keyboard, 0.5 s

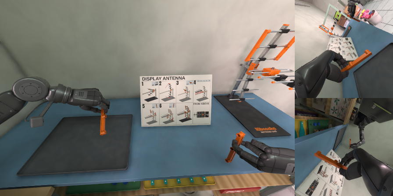R 317 354 209, -28 33 90, -95 0 -30, 8, tips 16 35 124, 24 58 126, 7 58 125, -10 43 56, -22 42 51. L -201 309 346, 17 90 41, -97 22 -9, 8, tips 16 -34 124, 24 -58 124, 7 -57 125, -10 -43 56, -22 -42 51. Base. Head 9 29. Camera 515, -1 58 81, 100 2 0

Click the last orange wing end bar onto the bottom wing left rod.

R> x8 L> d79 r32 s4 i5 q1 l3 x8
